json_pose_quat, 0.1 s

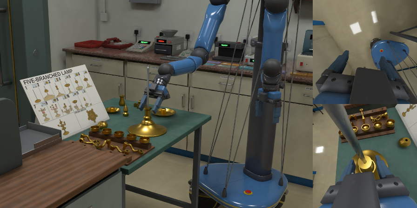R 690 78 107, 64 38 -67, 51 -86 1, 62. L 277 419 106, 0 0 -100, 0 -100 0, 94. Base. Camera 1578 1683 673, -48 -83 -28, -87 50 2
{"right": {"position": [0.690, 0.078, 0.107], "rotation": [0.105, -0.881, -0.244, -0.392], "gripper": 0.062}, "left": {"position": [0.277, 0.419, 0.106], "rotation": [0.000, 1.000, 0.000, 0.000], "gripper": 0.094}, "base": [0.000, 0.000, 0.000]}

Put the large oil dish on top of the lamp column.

{"right": {"position": [0.687, 0.076, 0.110], "rotation": [0.105, -0.880, -0.244, -0.393]}}
